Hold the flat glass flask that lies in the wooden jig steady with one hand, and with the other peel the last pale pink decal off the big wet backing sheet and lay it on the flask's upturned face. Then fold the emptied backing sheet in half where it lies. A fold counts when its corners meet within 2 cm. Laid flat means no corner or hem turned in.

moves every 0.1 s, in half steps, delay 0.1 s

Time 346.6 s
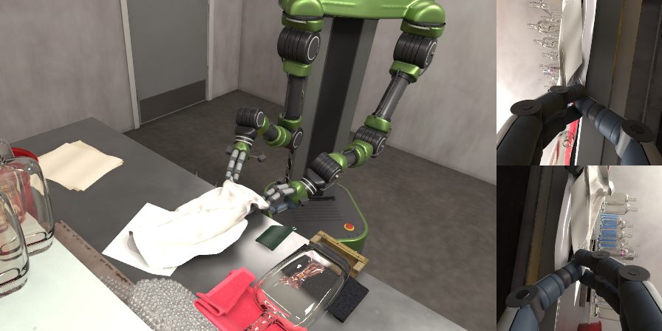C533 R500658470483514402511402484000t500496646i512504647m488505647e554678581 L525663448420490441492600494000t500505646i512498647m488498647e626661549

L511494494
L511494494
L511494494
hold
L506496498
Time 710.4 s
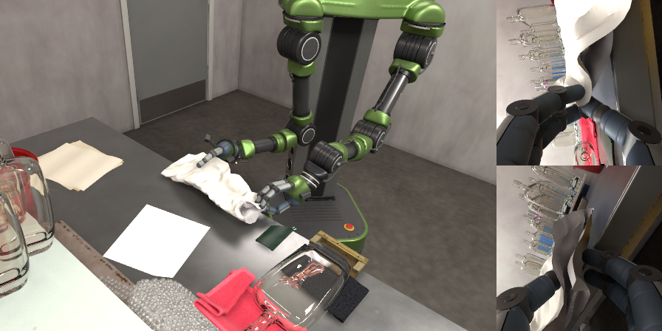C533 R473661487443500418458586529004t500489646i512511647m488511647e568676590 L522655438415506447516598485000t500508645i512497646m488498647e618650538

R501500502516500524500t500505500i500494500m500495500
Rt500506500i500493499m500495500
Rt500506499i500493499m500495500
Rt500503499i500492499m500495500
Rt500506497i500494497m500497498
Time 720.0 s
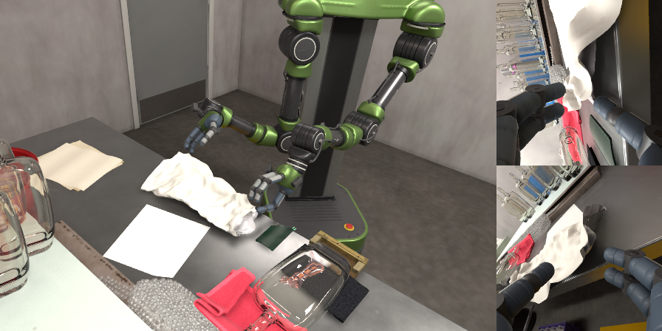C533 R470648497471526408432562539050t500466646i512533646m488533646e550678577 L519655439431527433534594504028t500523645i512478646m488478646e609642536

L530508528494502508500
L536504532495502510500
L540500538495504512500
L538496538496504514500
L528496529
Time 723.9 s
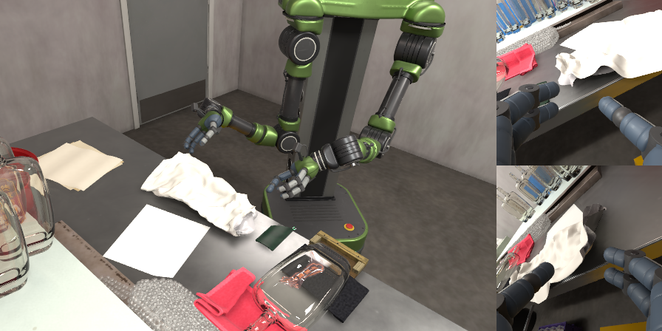C533 R470648497471526408432562539050t500466646i512533646m488533646e550678577 L532652451428527437449541576040t500529645i512472647m488472646e627657541

L503496503535488529500
L503496503537488528500
L504496505536488526500
L503496503537488528500
L503498501535488529500
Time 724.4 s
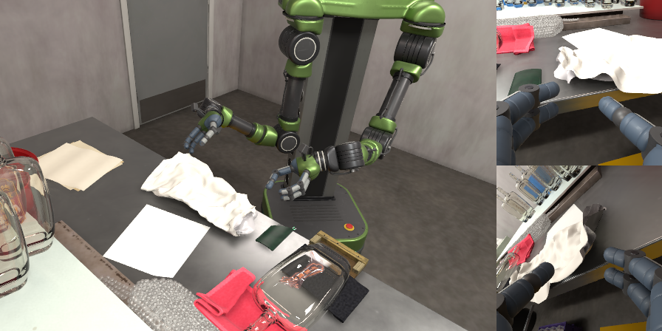C533 R470648497471526408432562539050t500466646i512533646m488533646e550678577 L532652451427529438438510578040t500529645i512472647m488472646e628658542

L500498500535486529500
L499500498535486529500
L497500499537486528500
L497500499537486528500
L497500499537484528500
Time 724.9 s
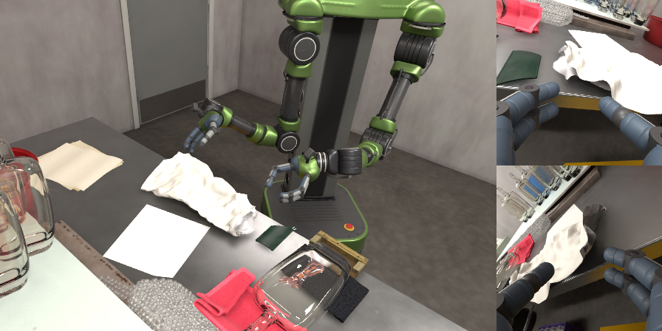C533 R470648497471526408432562539050t500466646i512533646m488533646e550678577 L532652451427531438432479570040t500529645i512472647m488472646e630660543

L497500499537484528500
L497500497537484528500
L497500497537484528500
L497500497537484528500
L497500499535484529500
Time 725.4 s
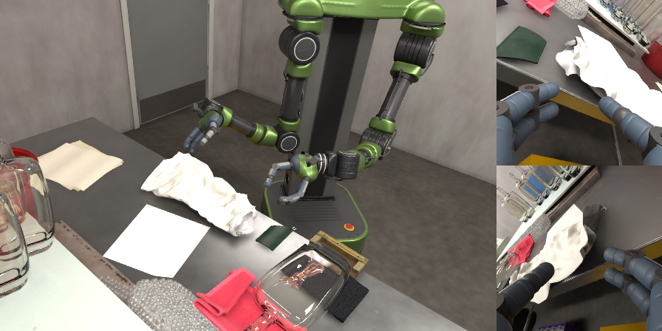C533 R470648497471526408432562539050t500466646i512533646m488533646e550678577 L531652450428533439432449553040t500529645i512472647m488472646e630661545

L497500499535484529500
L497500499537484528500
L497500497537484528500
L494502494537484528500
L491502490534484527500
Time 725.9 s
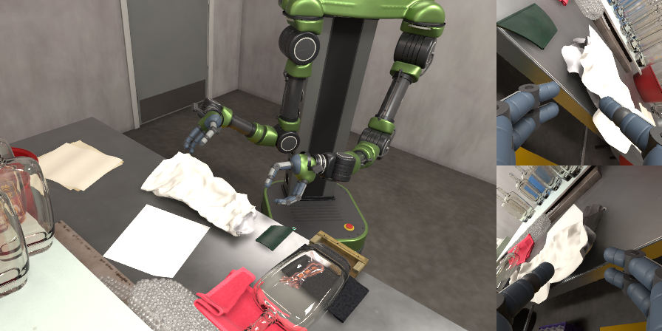C533 R470648497471526408432562539050t500466646i512533646m488533646e550678577 L530653449428534440440426529040t500529645i512472647m488472646e630662547

L488502489531484525500
L486500488531484525500
L486502488531484524500
L485502486533484525500
L485500486531484524500
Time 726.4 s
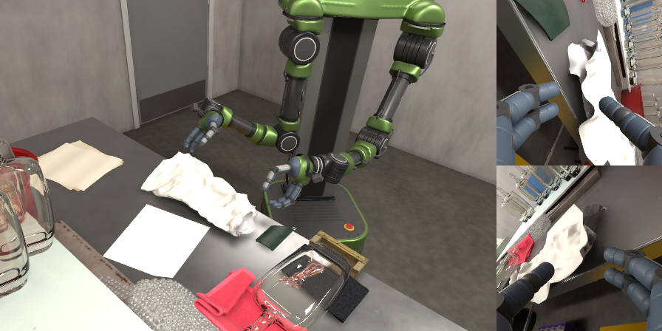C533 R470648497471526408432562539050t500466646i512533646m488533646e550678577 L527653446428536440452412504040t500529645i512472647m488472646e628661548

L483500487531484525500
L486498488531484525500
L486502488531484524500
L491502492522488516500
hold
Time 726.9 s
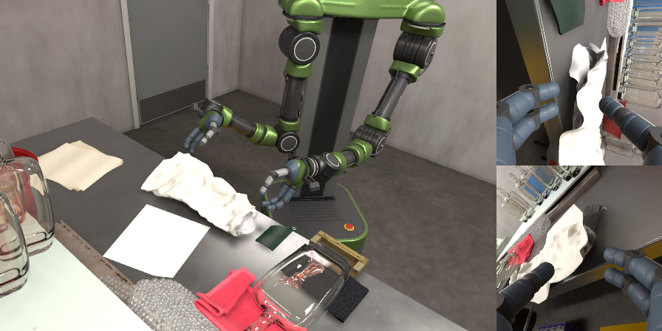C533 R470648497471526408432562539050t500466646i512533646m488533646e550678577 L524654443429537440469407480040t500529645i512472647m488472646e624659547

L500498500
hold
hold
L501496502500500500500
hold
L494496502502498499500
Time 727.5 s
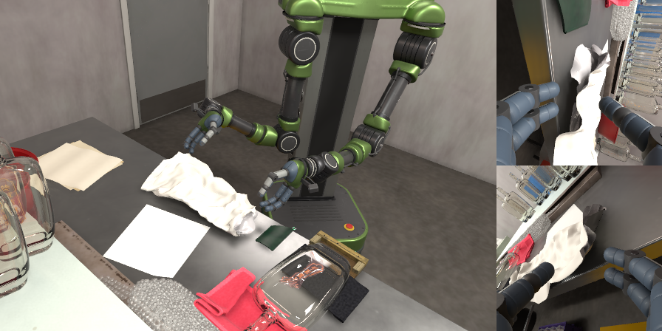C533 R470648497471526408432562539050t500466646i512533646m488533646e550678577 L523654443429537440471407476040t500529645i512472647m488472646e623659547

L482498502504496494500
L470498504508494491500
L463500504509492489500
L464500499510492491500
L468498492510492491500
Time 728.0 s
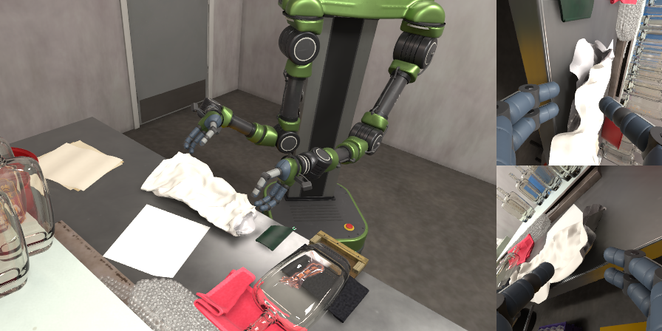C533 R470648497471526408432562539050t500466646i512533646m488533646e550678577 L519655443433543440468410471040t500529645i512472647m488472646e620657546

Re500500500 L474498485508494491500e470468480
L477498482506496492500
L481498481504498494500i500498501
L481496481i500495501m500498501
L485500486m500497501
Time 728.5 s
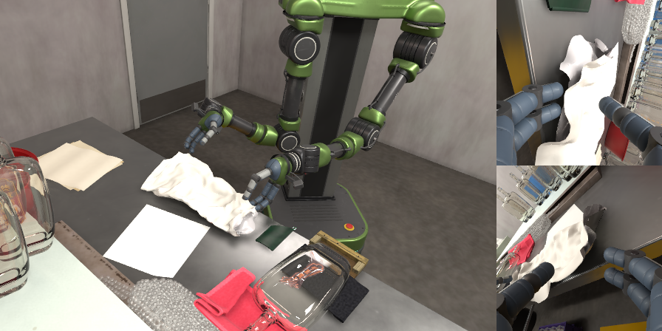C533 R470647497470526408432562539050t500466646i512533646m488533646e550678577 L513654440437549439465413466037t500529645i512475646m488474646e614650542

L488502489502500499500i500494501m500497501
L489504491i500494501
Re500500500 L491502492i500493502m500494502e491488492
L494502496i500492502m500494502
Li500491502m500493502
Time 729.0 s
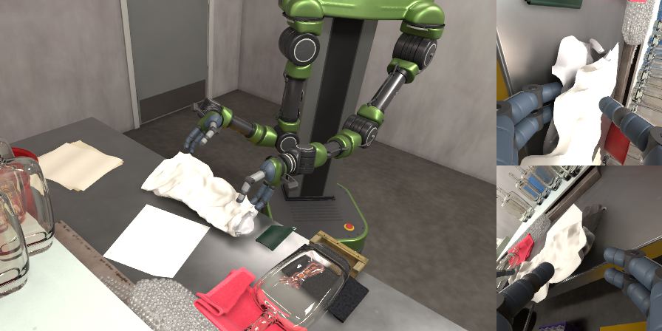C533 R470648497471526408432562539050t500466646i512533646m488533646e550679577 L510654436438551440463414465037t500529645i512475646m488475646e610646539

Lm500494501
hold
Lm500494500
Li500493500
hold
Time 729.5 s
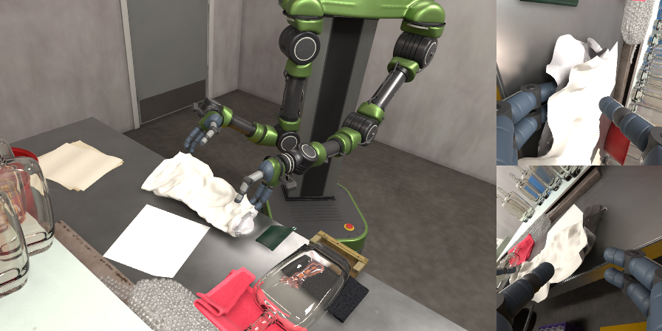C533 R470647497471526408432562539050t500466646i512533646m488533646e550678577 L509653436438551440463414465039t500529645i512473647m488473647e609643538

R504500499499500498500t500505500i500496500m500496500 Lm500494500
R518504496492504488500t500512500i500488500m500488500 L508504506
R535510491486506475500t500512500 L508502506
R548514486478508465500t500503499i500498500m500498500
R552516485477508461500t500508498i500494499m500494499 L508500506i500493500
R554516485474510460500t500503499i500499500m500499500
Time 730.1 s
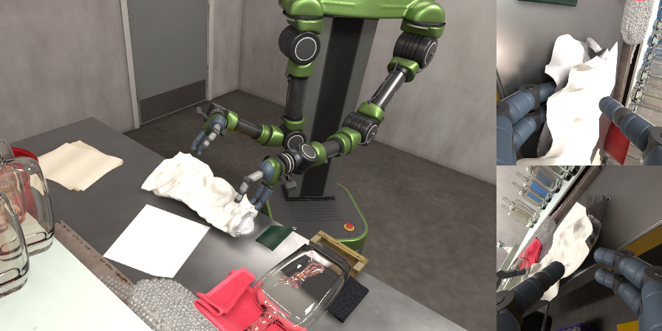C533 R475649496471523407442573536031t500476645i512524646m488524646e557678579 L509653436438551440463414465039t500529645i512472647m488472647e609643538

R554516486474510460500t500509498i500493499m500493499 L508498506i500493501m500494501
R554516486474510460500t500499501i500498501m500498501 L508496506
R553514487477508461500t500503500i500497500m500497500
R537510492482506472500t500497502i500501501m500501501 Lm500496500
Rt500498501i500501500m500501500 Li500496500
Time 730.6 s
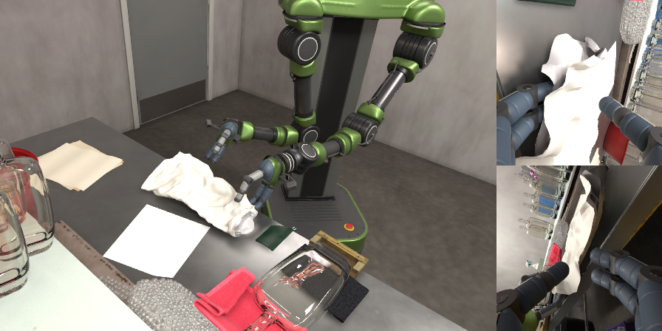C533 R485652492470515406467591525020t500482645i512519646m488519646e571675587 L509653436438550440464413465042t500529645i512470647m488470647e610644538

R508502499 Li500497500m500498500
Li500498500
Rt500499500 Lm500499500
Li500499500
Lm500500499
R506502494497500499500t500502500i500499500m500499500 Li500499500
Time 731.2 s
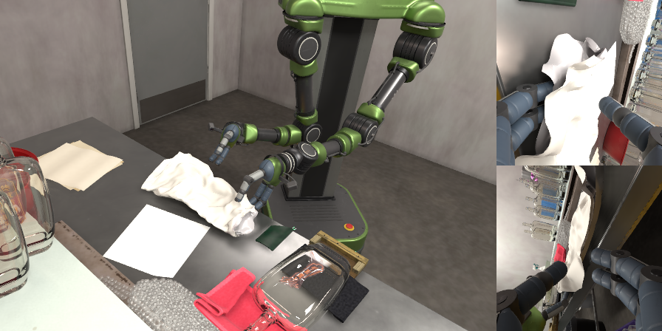C533 R487653492470514406471593523024t500479646i512520647m488520646e574674590 L509653436438550440464413465042t500529645i512470647m488470647e610644538

R517508480492500494500t500508498i500495499m500495499 Li500499500m500501500
R529514465488500489500t500503499i500498500m500498500 L505498503i500499500
R534518457483502487500t500508497i500493498m500493498 Li500499500
R536522455483502487500t500501500i500499500m500499500 Li500499500
R535524453483502487500t500498502i500500501m500500501 Li500499500
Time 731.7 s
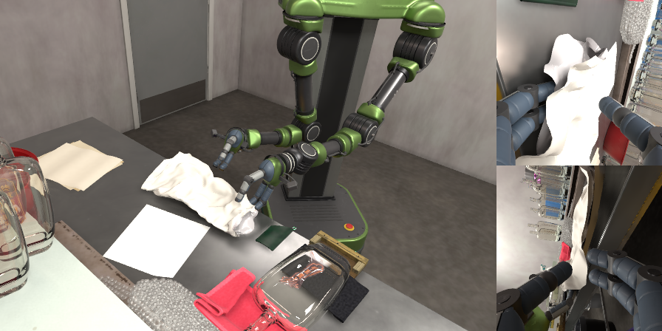C533 R491655486470509405477596516013t500486644i512515646m488515646e573674593 L509653436438550440464414465040t500529645i512471647m488471646e610644538

R535524453483502487500t500496502i500502501 Li500500501
R537522452482500485500t500497501 Li500501500
R532518462486500488500 Lm500501500
R520512477491500492500
R510504491
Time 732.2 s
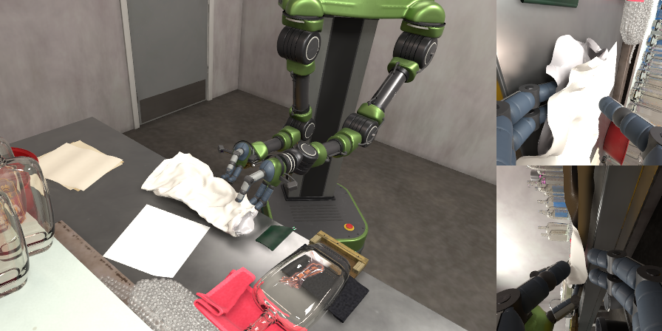C533 R498659477470501405486599505017t500482645i512517646m488517647e568674597 L509653436438550440464414465039t500529645i512472647m488472646e610644538

Li500499500
hold
hold
R499500490
R496500480 Li500501500
R493500471 Li500501500
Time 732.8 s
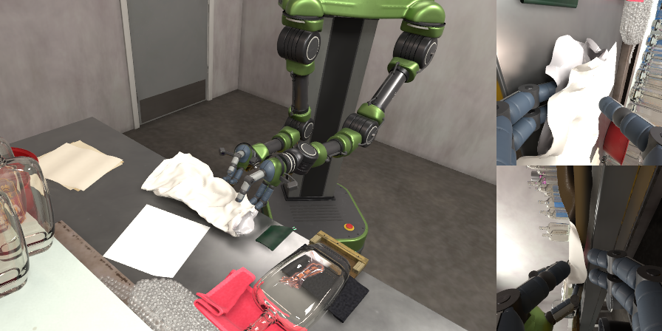C533 R498660475469500405487599504017t500482645i512517646m488517647e567675597 L509653436438550440464413465040t500529645i512472647m488472646e610645538

R491500467 L503496501
R491498465
R492500469 L503494503
R494500477
hold
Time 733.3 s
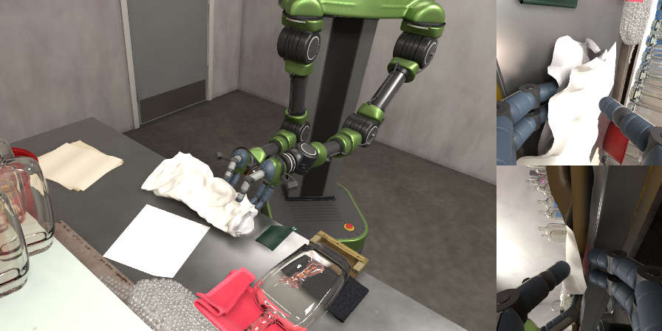C533 R496660469470500405487599504017t500482645i512517646m488517647e562676593 L510653436438550440464413465039t500529645i512472647m488472646e610645538

hold
R501498502
hold
hold
hold
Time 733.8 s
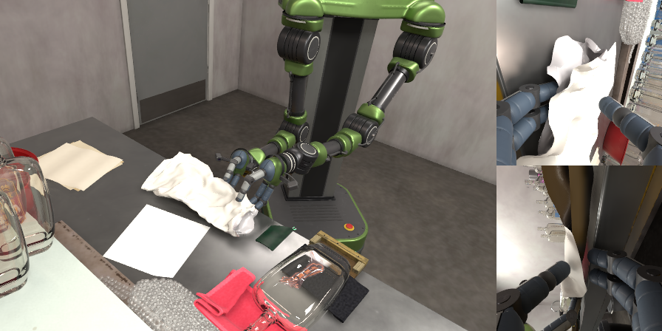C533 R496660468470500405487599504017t500482645i512517646m488517647e561677592 L510653436438550440464413465039t500529645i512472647m488472646e610645539

Rt500505500i500495500m500494500
R501496502
Rt500505500i500495500m500494500
Rt500505500i500495500m500494500
Rt500505500i500495500m500494500
Rt500505500i500495500m500494500
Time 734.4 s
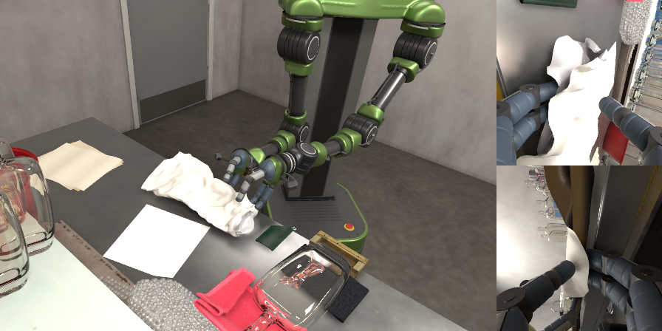C533 R496660468470500405487599504006t500488645i512511647m488510647e561677592 L510653436438550440464413465039t500529645i512472647m488472646e610645539

Rt500505500i500495500m500494499
Rt500505500i500495500m500494499
Rt500506500i500495500m500494500
Rt500506499i500494499m500495499
Rt500505498i500496499m500495498
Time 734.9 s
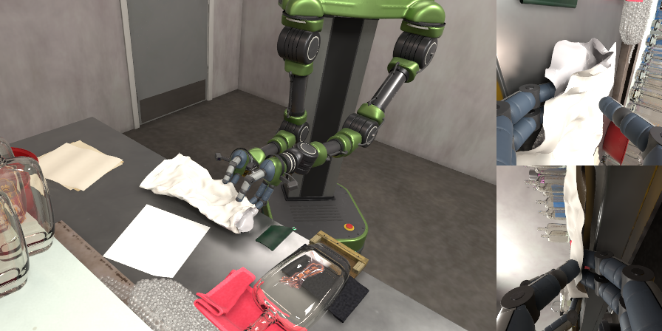C533 R496660468470500405487599504000t500493647i512506647m488505648e561677592 L510653436438550440464413465039t500529645i512472647m488472646e610645539

Rt500510495i500492497m500491496
Rt500514493i500490495m500488494
Ri500489495
R502498499m500489495
hold
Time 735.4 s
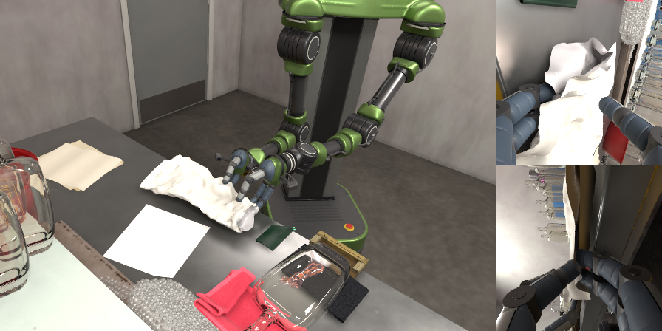C533 R496660468470500405487599504000t500494646i512504647m488504648e561677592 L510653436438550440464413465039t500529645i512472647m488472646e610645539

hold
R500498500
R500496500
hold
R500496500
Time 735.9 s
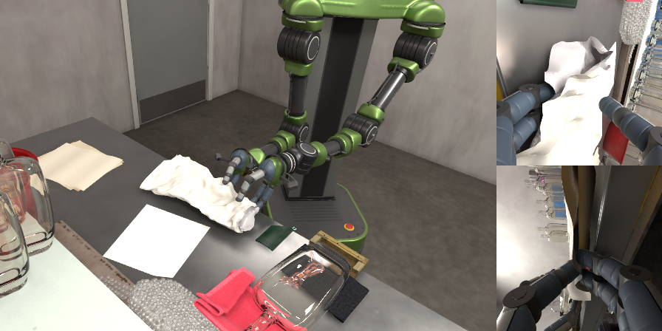C533 R496660467470500405487599504000t500494646i512504647m488504648e561677591 L510653436438550440464413465039t500529645i512472647m488472646e610645539

hold
hold
hold
R502496499504500499500 L506498506t500496500i500504500m500504500
R503494501507500496500 L510498511t500490500i500505500m500505500
R503492501509500495500e503500503 L515498514t500496500i500505500e512518511
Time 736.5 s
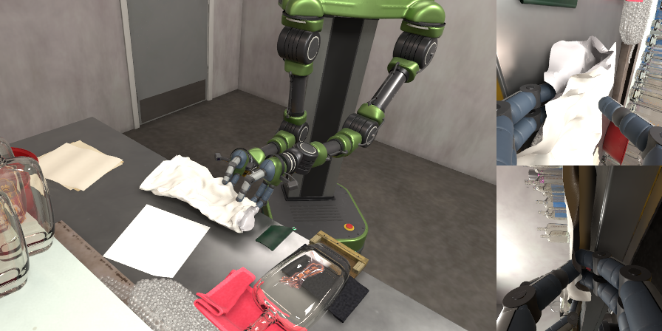C533 R495660467470501405487599505000t500494646i512504647m488504648e561677591 L510653436438550440464413465036t500527645i512474647m488474646e610645539

R501490502511500494500 L518496517t500495500i500505500m500505500
R501490502515500493500 L524498522t500497500i500505500m500505500
R501486502518500490500e503502503 L529492524i500504500m500505500e521534520
R503484501522500489500 L532494527t500496499i500504499m500503499
R501486502523502488500 L532498527t500500501i500501500m500501500
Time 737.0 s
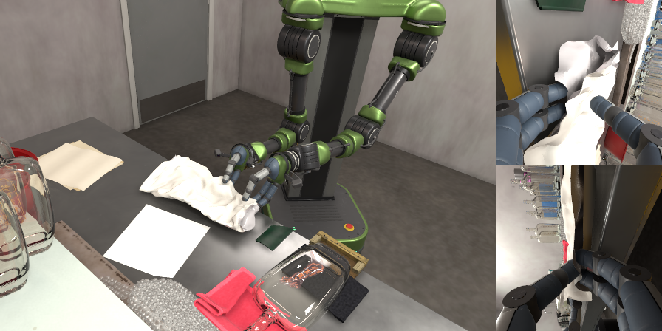C533 R496658467470512405492599515000t500494646i512504647m488504648e561675592 L513653440438550440464413465021t500520645i512481647m488481646e613648541

R500480500523502488500 L525494519498500501500t500500501m500501500
R499480503520502489500 L515496514t500501500
R499484503514502491500
L503498503498500501500
hold
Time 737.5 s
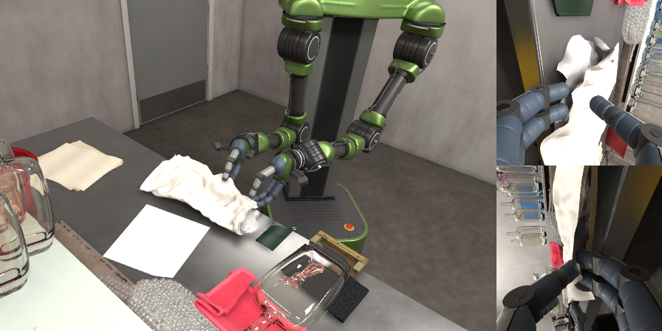C533 R495656467471527408499596528000t500494646i512504647m488504648e561677591 L517653443437549440464413466020t500519645i512481647m488482646e617654545

hold
hold
hold
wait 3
R503498501497500499500 L504500505500504500500
R503496501497502497500 L506500506496510499500
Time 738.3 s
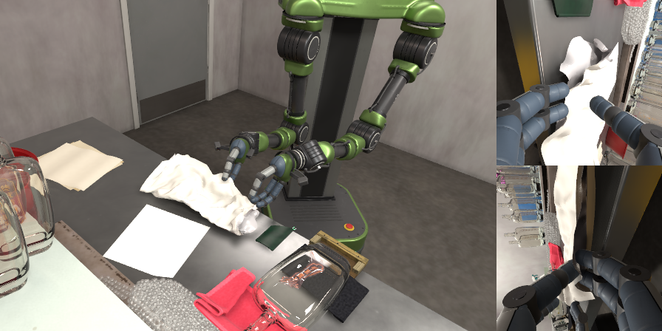C533 R495656467471528409500596529000t500494646i512504647m488504648e561677591 L517653443437549439464413467020t500519645i512481647m488482646e617654545

R503496501496502495500 L509500508494514500500
R501496502498502492500 L509498510492518501500
R501494502495502491500 L512496511489522499500
R501492502494504489500 L516496511487528498500
R503490501494504487500 L519496513485532499500
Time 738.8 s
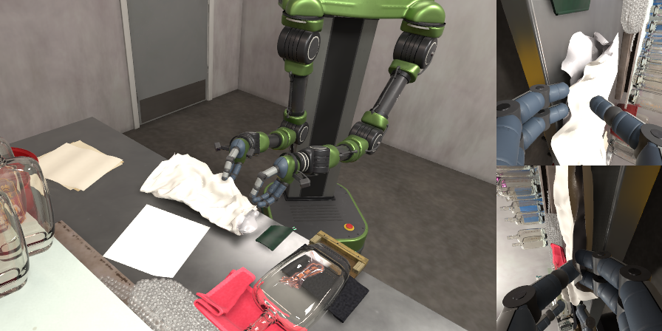C533 R495655467471527408505596527000t500494646i512504647m488504648e561677592 L518654444432547444460412474020t500519645i512481647m488482646e619655544

R503490501494504487500 L520498515485534499500
R503490501493504485500 L518500515482530504500
R501490502494504487500 L515504514480524511500
R501490502494504487500 L513506513476516518500
R501490502492504488500 L512506511476512523500
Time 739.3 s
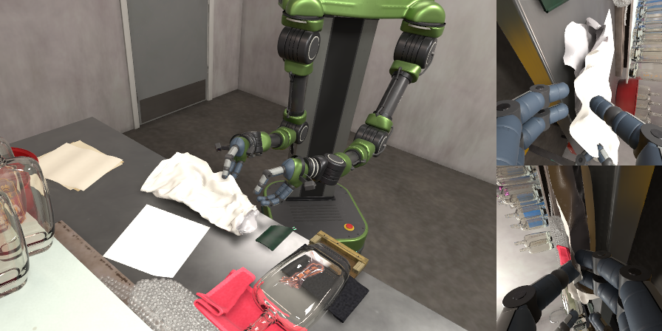C533 R495654467471526408515596522000t500494646i512504647m488504648e560676592 L521654447420540454458409493020t500519645i512481647m488482646e624656543

R501490502492504488500 L512506511475510525500
R501490502494504487500 L512504511475510525500
R501492502494504489500 L509504508480506521500
L506500504488504514500
hold
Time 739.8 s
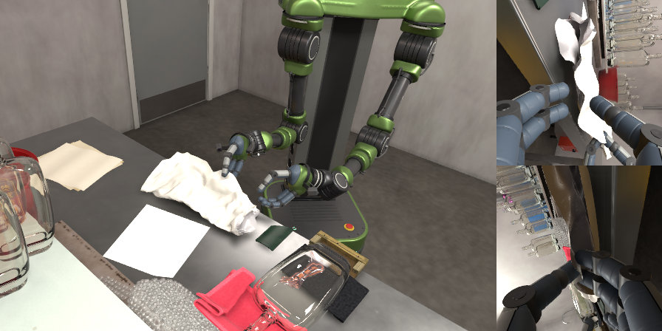C533 R495652467470524408523596517000t500494646i512504647m488504648e560676593 L523655449413519455473404511020t500519645i512481647m488482646e626657543

hold
hold
hold
L503496501489502491500
L503494501477506482500
L502490499469508476500
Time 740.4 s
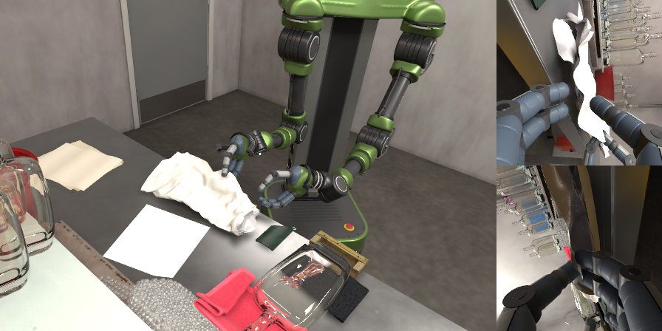C533 R495652467470524408524596517000t500494646i512504647m488504648e560676593 L523655449412517455474404513020t500519645i512481647m488482646e626657542

L502490499466510473500
L500488500466510473500
L500490500466510473500
L500488500466510473500
L500490500466510473500
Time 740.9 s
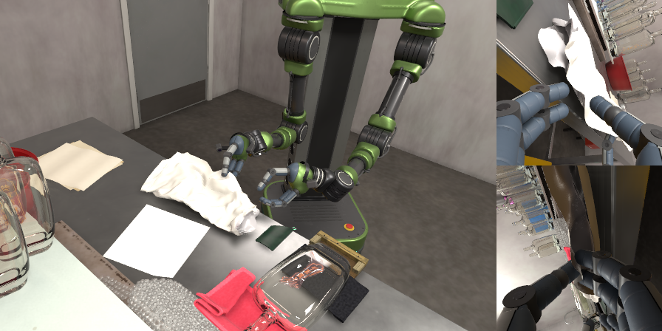C533 R495652467470524408524596517000t500494646i512504647m488504648e560676593 L523654448413522456460416536020t500519645i512481647m488482646e626655539

L502490499466510473500
L502490499466510473500
L502488499466510473500
L500488500466510473500
L500490500466510473500
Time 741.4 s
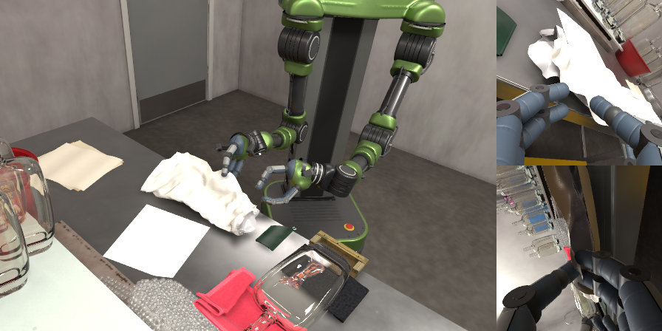C533 R495652467470524408524596517000t500494646i512504647m488504648e560676593 L523652448415528456449435557020t500519645i512481647m488482646e625652536

L500488500466510473500
L500488500465510471500
L500488500465510471500
L500490500465510471500
L500490500466510473500
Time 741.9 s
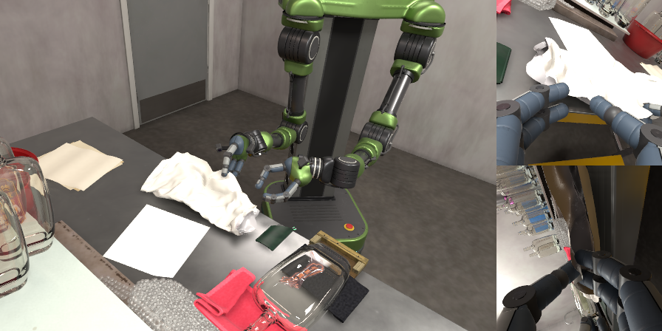C533 R495652467470524408524596517000t500494646i512504647m488504648e560676593 L523650447418533454444461573020t500519645i512481647m488482646e624649533

L500488500466510473500
L500490500469508475500
L501492502477506482500
hold
L501496502
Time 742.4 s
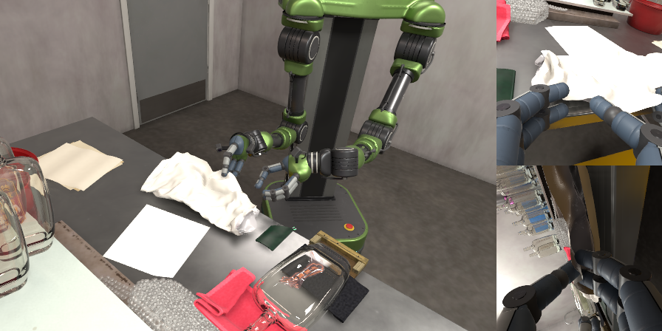C533 R495652467470524408524596517000t500494646i512504647m488504648e560676593 L522649447421537451444489582020t500519645i512481647m488482646e622647531

hold
L501498502499500498500
L503498501
hold
hold
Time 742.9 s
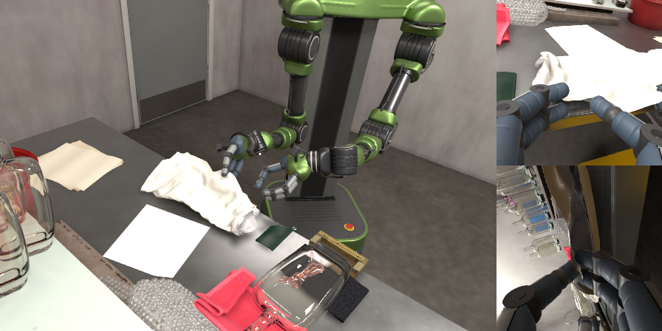C533 R495652467470524408524596517000t500494646i512504647m488504648e560676593 L522649447421537451444492583020t500519645i512481647m488482646e622646531

L504512501513494500500
L506526500527488500500
L509538501540484500500
L509538501542484499500
L509528501529488499500
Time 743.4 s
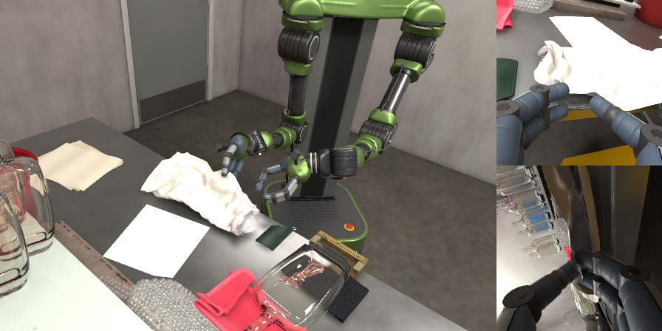C533 R495652467470524408524596517000t500494646i512504647m488504648e560676593 L523652447424543452440483578020t500519645i512481647m488482646e622647532

hold
L503504501506498500500
hold
hold
hold
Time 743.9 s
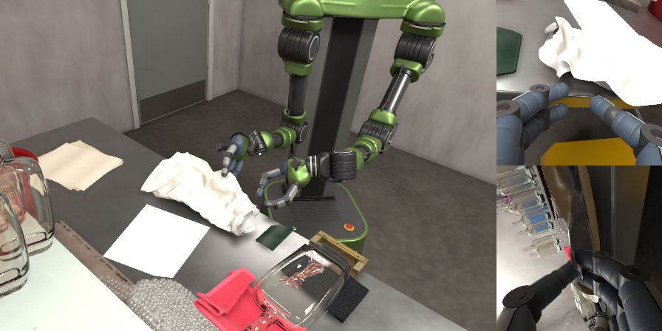C533 R495652467470524408524596517000t500494646i512504647m488504648e560676593 L524656447427550454436473572020t500519645i512481647m488482646e622647532

R501502502502498506500
R503506501504496511500
R503510501507494516500
R503512501507494516500
R501512502508494518500
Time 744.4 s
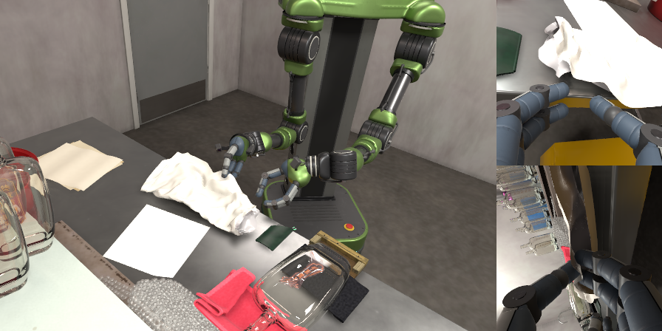C533 R495653467470524408518596519000t500494646i512504647m488504648e560676593 L524656447426550454437473572020t500519645i512481647m488482646e622647531

R501512502506496519500
R501512502506496519500
R503514501506496517500
R503514501507494516500i500491496
R503514501507494516500
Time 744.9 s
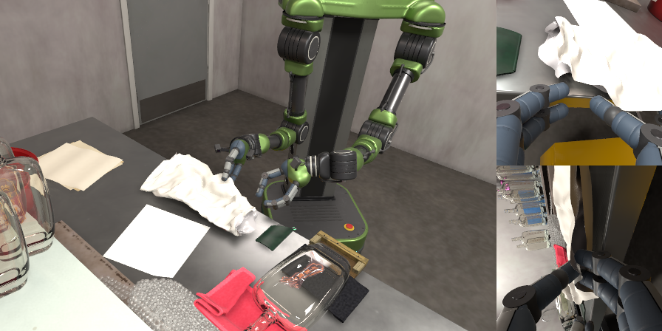C533 R495656467470525408505597524000t500494646i512504647m488504648e561676592 L524656447426550454437473572020t500519645i512481647m488482646e622647531

R501508502506496513500
R501504502
hold
hold
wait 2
Rt500511495i500492497m500491496
